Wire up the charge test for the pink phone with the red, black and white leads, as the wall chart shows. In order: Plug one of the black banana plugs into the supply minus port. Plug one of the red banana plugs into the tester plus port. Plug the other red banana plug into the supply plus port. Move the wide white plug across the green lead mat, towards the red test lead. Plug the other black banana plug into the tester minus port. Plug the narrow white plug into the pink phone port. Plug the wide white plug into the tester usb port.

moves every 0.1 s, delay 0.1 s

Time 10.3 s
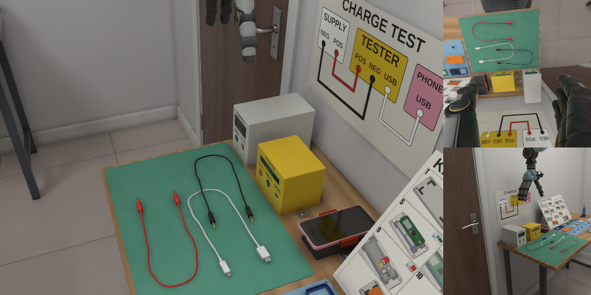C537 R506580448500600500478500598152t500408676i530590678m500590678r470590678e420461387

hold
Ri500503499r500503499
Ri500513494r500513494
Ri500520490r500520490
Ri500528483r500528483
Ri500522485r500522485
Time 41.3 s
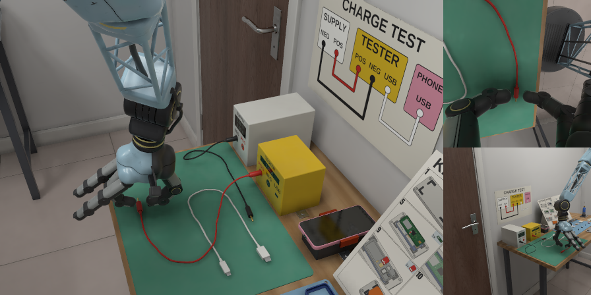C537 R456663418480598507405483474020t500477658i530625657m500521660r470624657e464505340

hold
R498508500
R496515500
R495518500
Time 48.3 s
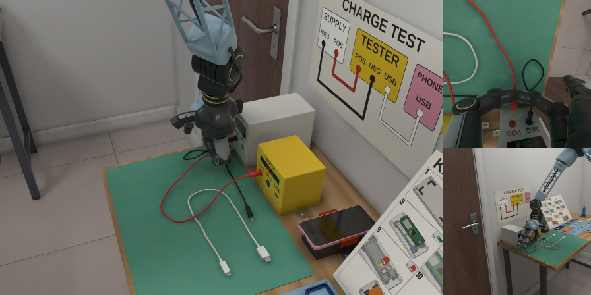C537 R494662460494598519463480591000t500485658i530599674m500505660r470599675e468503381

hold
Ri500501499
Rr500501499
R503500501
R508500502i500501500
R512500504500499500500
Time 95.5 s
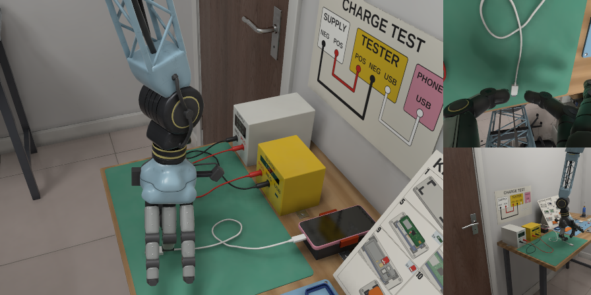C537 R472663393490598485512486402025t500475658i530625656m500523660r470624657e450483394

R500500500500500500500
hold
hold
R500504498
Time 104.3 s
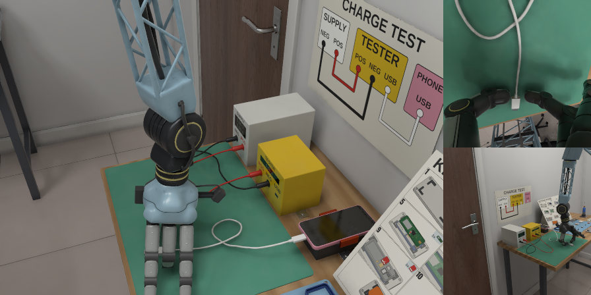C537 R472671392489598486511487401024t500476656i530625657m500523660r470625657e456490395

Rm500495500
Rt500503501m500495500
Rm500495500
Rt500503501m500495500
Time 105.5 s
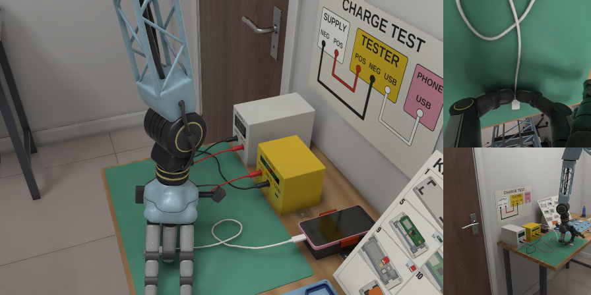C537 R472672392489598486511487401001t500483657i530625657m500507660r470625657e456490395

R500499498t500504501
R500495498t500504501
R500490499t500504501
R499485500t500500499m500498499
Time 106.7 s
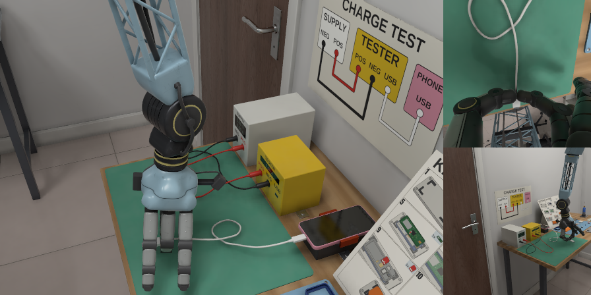C537 R472663391489598485510486401000t500487658i530612667m500508661r470612667e450483392

R501488500500483500500i500493504r500492505
R501481499500469500500i500493504r500492505
R501479497500458500500i500493504m500492495e480481497
R502483495499452500500t500505497i500494503m500491494e482483496
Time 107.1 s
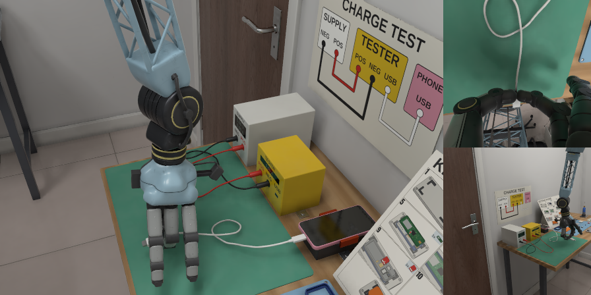C537 R472658391494598483539487409000t500487658i530602672m500508661r470601674e444478392

R502489492499450500500t500506497i500494503m500490494r500499500
R502494490500450500500t500507496m500489493
R502498489500450500500r500499500
R501499490500457500500r500497501
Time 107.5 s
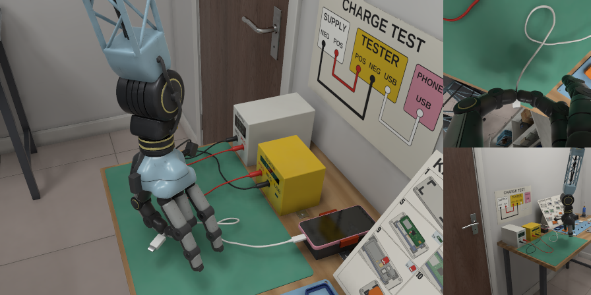C537 R474654388506598483588487455000t500487658i530595676m500508661r470599675e439474391

R501500494500469500500
R501500495500480500500r500497501
R501500496500484499500
R500500496499484499500
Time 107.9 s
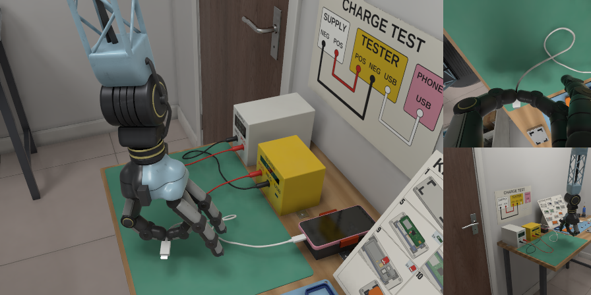C537 R474654385513598488599487495000t500487658i530595676m500508661r470595676e437473396

R500500497499483500500
R501500496499480500500e494505528
R502500493500475500500e495507532
R502499494500471500500e496509535
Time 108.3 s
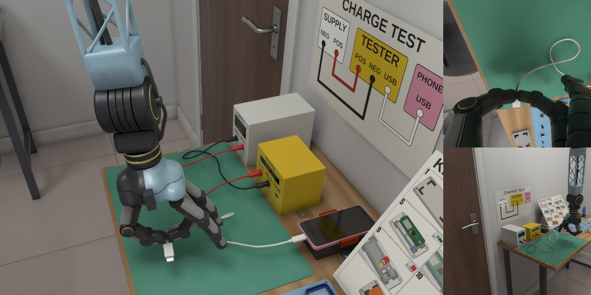C537 R474654384515598490598487517000t500487658i530595676m500508661r470595676e436474404

R501499493500469500500e499510528
R501500490499465500500
R501500490499460500500
R501500490500456500500
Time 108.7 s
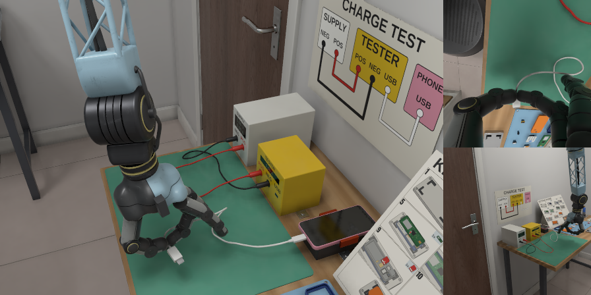C537 R475654381518598498581486557000t500487658i530595676m500508661r470595676e435478415

R502501489500454500500e514510498
R502504488500452500500e517512496
R501507490500450500500e520515494
R500515492500452500500
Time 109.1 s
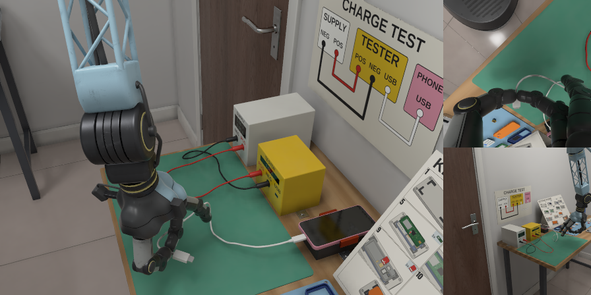C537 R475655377515598510523486596000t500487658i530595676m500508661r470595676e442484415

R500523495500454500500
R500529499500467500500
R500528500500481500500
R499524500500493500500
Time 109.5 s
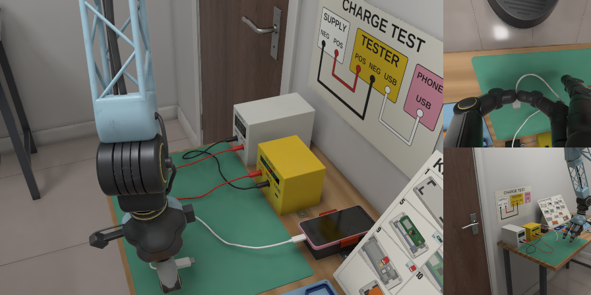C537 R475663375508598517471486595000t500487658i530595676m500508661r470595676e451492414

R500520500
R500513500
R500506500
hold
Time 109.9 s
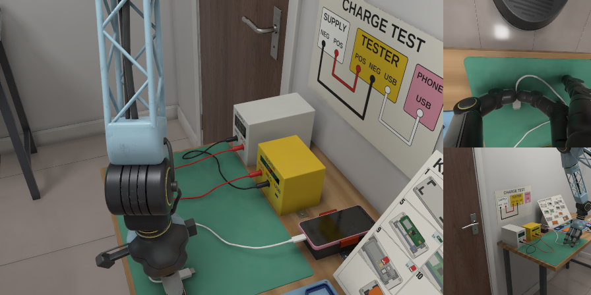C537 R475671375506598517465486593000t500488658i530596675m500507660r470595676e457499414

Rm500489494
hold
R500501500499499499500t500505497i500500501m500490494r500501499
Rt500499499i500509496m500499497r500511494
Rt500490501i500515492m500510499r500517491
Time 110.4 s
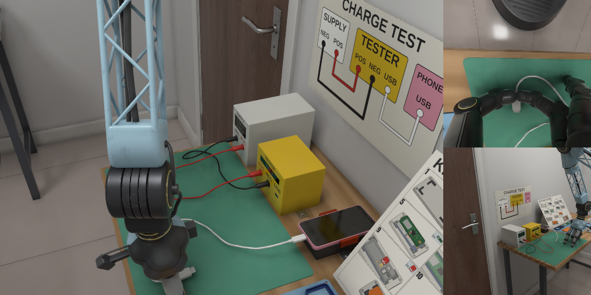C537 R475671375506598518465485593000t500488658i530597675m500507660r470595676e458500413

Rt500487501i500516490m500516500r500523486
Rt500487501i500520486m500516501r500517489
R500500500t500488501i500515488m500509501r500513490
Rt500490501i500510492r500507494
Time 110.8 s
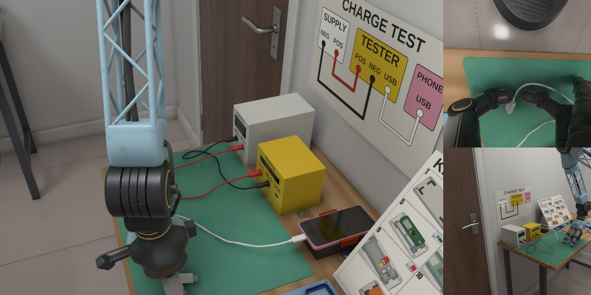C537 R475671375506598518464486592018t500479657i530615665m500520660r470617663e458500414

Rt500492502
Ri500504496
Ri500502498
Rt500496503
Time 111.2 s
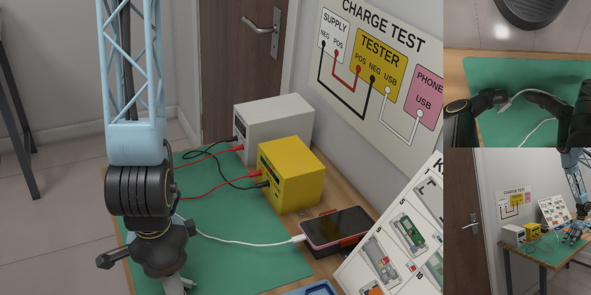C537 R475671376507598517464486592027t500473656i530624658m500523660r470624657e457500414

Ri500503497
Rt500497503
hold
Rt500498503
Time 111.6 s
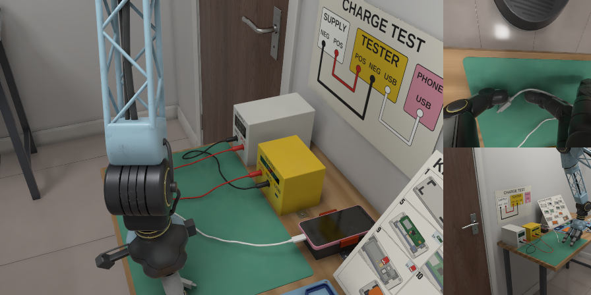C537 R475671376507598517464487593028t500472657i530622659m500523660r470624657e457500415

hold
R500500500t500498503
R500494500t500498503
R500486499499500500500
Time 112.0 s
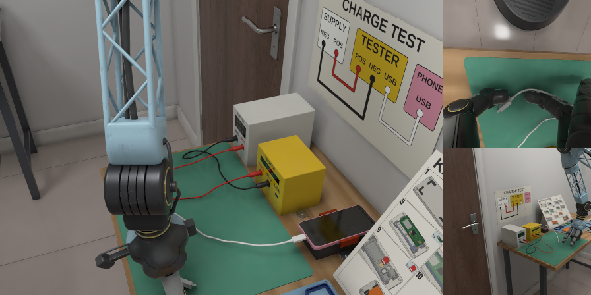C537 R475670375507598517464487593028t500472659i530622659m500523660r470624657e457499414

R502476494495500498500t500501501
R503471491491500497500t500502498e472474512
R505472489489501496500t500503498e470476515
R504477490490500496500e474481513
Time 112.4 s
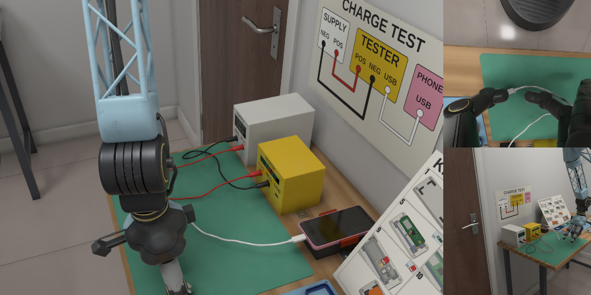C537 R476660372510599507464497593027t500473659i530622659m500523660r470624657e447489418

R502486493493500497500
R501493497
hold
hold
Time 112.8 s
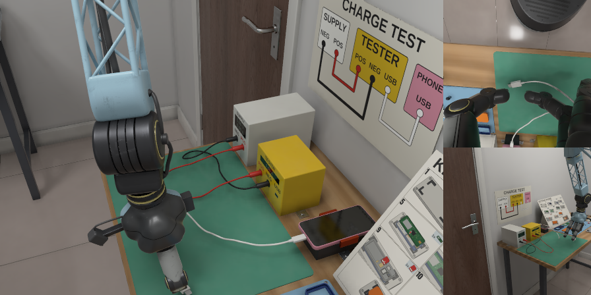C537 R477656370513599501464503593026t500474658i530622659m500523660r470624657e442486420

hold
R504500491492500497500
R507499481485500494500
R508494476481500493500
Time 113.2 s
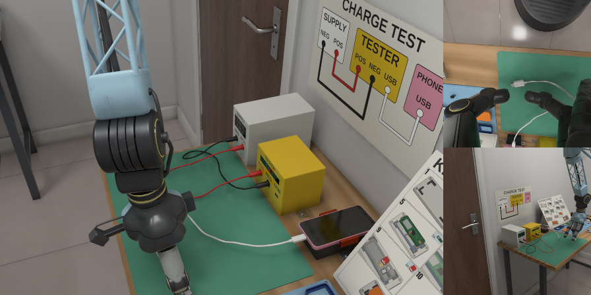C537 R478656368515599495464510593026t500474658i530622659m500523660r470624657e442487421

R508488476481501493500
R507480481486501495500
R505475488492500497500e480486506
R503481493496500498500e486485496
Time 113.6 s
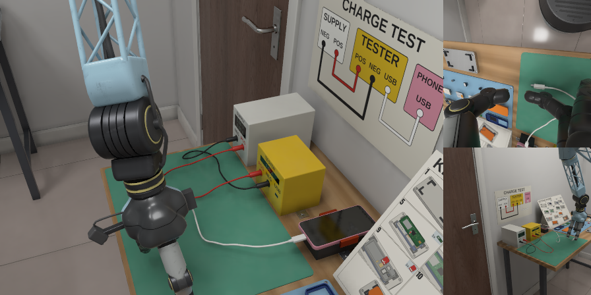C537 R482649359523594474466533588026t500474658i530622659m500523660r470624657e435487432

R501492497e493494500
Re498500502
hold
hold
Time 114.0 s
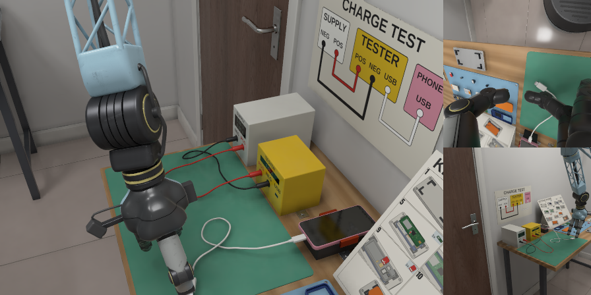C537 R482647358524593472467534588026t500474658i530622659m500523660r470624657e433486432

hold
hold
R500501501501504501500
R500501503502508501500e504485471
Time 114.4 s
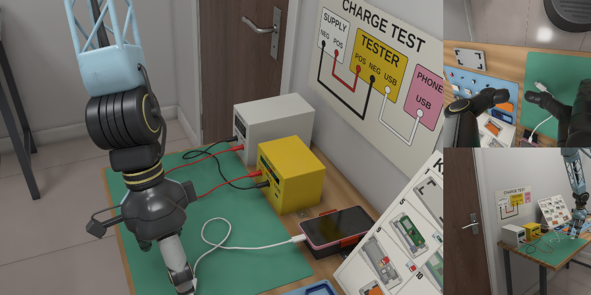C537 R482647358524593472467534588026t500474658i530622659m500523660r470624657e433486432

R502501503503510500500e504483468
R502501504503510500500e502497492
R501501505503510500500e499510518
R500501504502510501500e497517532
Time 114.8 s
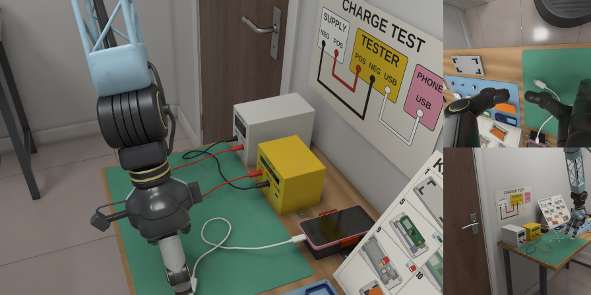C537 R482648360519594473479531593026t500474658i530622659m500523660r470624657e434481423

R500502504502510501500e498518529
R501502503502511501500e499517525
R501502505504516500500
R502502509505522500500
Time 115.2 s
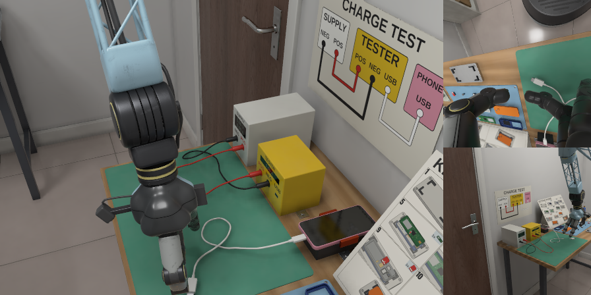C537 R482648362513596474497527596026t500474658i530622659m500523660r470624657e433489437

R503504510506526500500
R503505511507530499500
R503505512508536497500
R503505514509541496500
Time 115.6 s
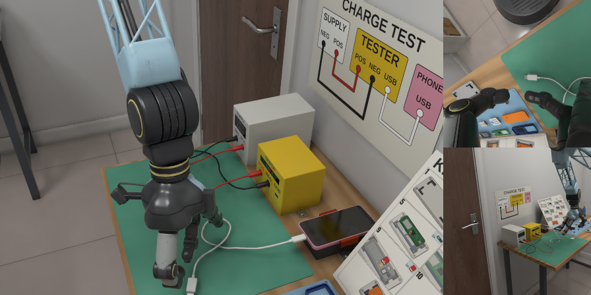C537 R483650366506597478530519593026t500474658i530622659m500523660r470624657e434498446

R504506516509544494500
R504507517509546493500
R503507516508547491500
R503509515506547490500
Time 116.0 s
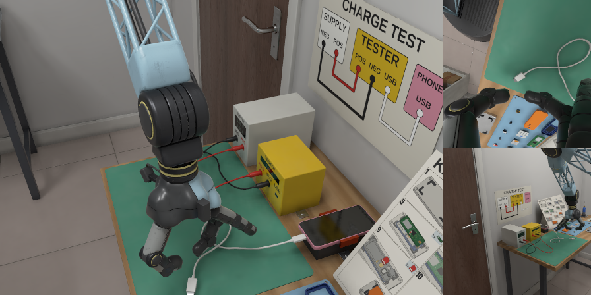C537 R484652372504599487580505559026t500474658i530622659m500523660r470624657e435505453

R502514513504546489500
R501520511503543490500
R501524506502535492500
R501523501501524494500
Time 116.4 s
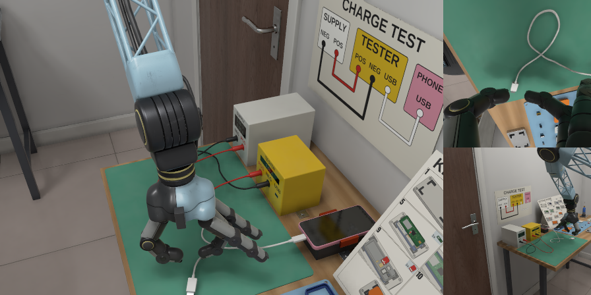C537 R485659377510599487600490501026t500474658i530622659m500523660r470624657e434511458

R500514499500512496500
hold
hold
hold
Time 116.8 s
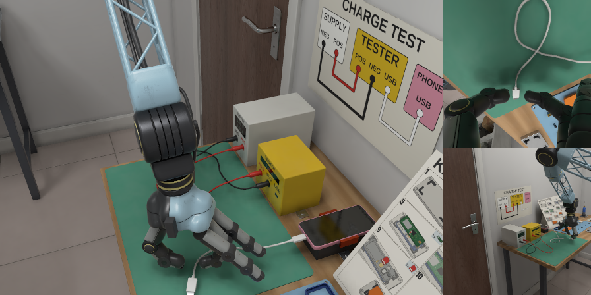C537 R486663377512598486598486485026t500474658i530622659m500523660r470624657e435515459

R501505499506496500500
R502510499512493499500
R503512498511494499500
R502511499
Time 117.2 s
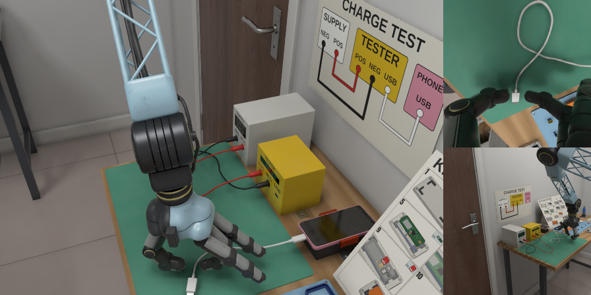C537 R486666377513599496598486489026t500474658i530622659m500523660r470624657e440515455

R499510501
R499510500
R500507499
hold
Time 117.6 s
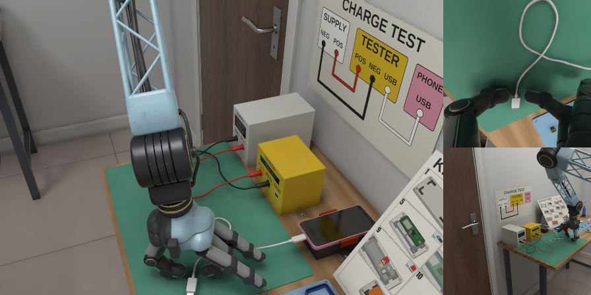C537 R486670377513599498599486490026t500474658i530622659m500523660r470624657e445518452

hold
R500500500
hold
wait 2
Rt500503500i500502498m500497500
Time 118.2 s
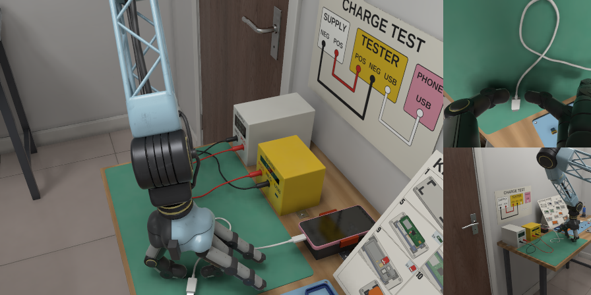C537 R486671377514599498599486490026t500474658i530622659m500523660r470624657e445518452

Rt500504500m500495500
Rt500504500m500495500
Rt500504499i500503497m500495500
Rt500504499m500495500
Rm500495500
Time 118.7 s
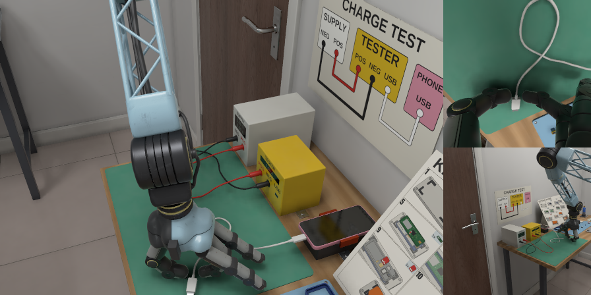C537 R486671377514599498599486490017t500478658i530621660m500518660r470624657e445518452

Rt500503500m500495500
Rt500504500m500495500
Rt500504500m500495500
Rt500504500m500495500
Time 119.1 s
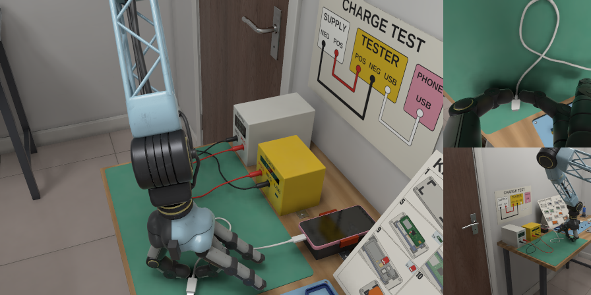C537 R486671377514599498599486490008t500482658i530621661m500512660r470624657e445518452

Rt500504500m500496500
Rt500505500m500497500
R500498500t500505500
R500495500t500505500
